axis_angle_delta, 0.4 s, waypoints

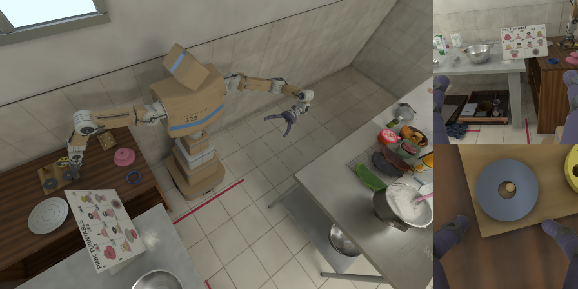R -85 -806 31, -11 -43 -90, -97 24 0, 83, tips 0 -50 146, 0 50 146. L 435 291 368, 8 -99 -7, -100 -7 -5, 126, tips 0 75 146, 0 -74 147. Base. Camera 767 -408 1235, -40 34 -85, 55 83 7

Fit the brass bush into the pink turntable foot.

right position: -0.9 -3.6 -0.1; gripper: 8.3; thumb: 0.0 0.0 0.0; index: 0.0 0.0 0.1
left position: 0.0 -0.1 0.0
base: 0.0 0.0 0.0
